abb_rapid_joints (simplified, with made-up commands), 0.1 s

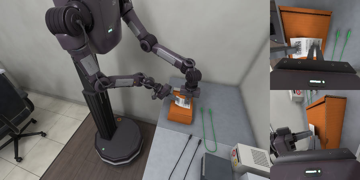R joints 4 -5 -58 63 51 -17 -72, 502 45 96, 88 0 -47, -47 0 -88, 0. L joints 37 -4 -24 42 -36 -73 -33, 574 46 89, 3 0 -100, 100 0 3, 8. Torso joints 945. Base. Camera 492 -628 753, -29 69 -66, 94 34 -5
T_ROB_R: MoveAbsJ [4.3,-5.3,-57.8,62.8,51.1,-16.5,-71.6], v10, fine, tool0;
T_ROB_R: g_MoveTo 0.0;
T_ROB_L: MoveAbsJ [36.8,-4.3,-24.0,42.4,-36.3,-72.9,-32.9], v10, fine, tool0;
T_ROB_L: g_MoveTo 8.0;
Set_torso [944.7];
Set_base [0.0,0.0,0.0];

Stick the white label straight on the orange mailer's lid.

T_ROB_R: MoveAbsJ [4.3,-5.4,-57.8,62.7,51.0,-16.6,-71.6], v10, fine, tool0;
T_ROB_R: g_MoveTo 10.0;
T_ROB_L: MoveAbsJ [37.2,-4.3,-24.6,41.1,-35.5,-71.8,-33.3], v60, fine, tool0;
T_ROB_L: g_MoveTo 8.9;
Set_base [0.2,0.0,0.0];
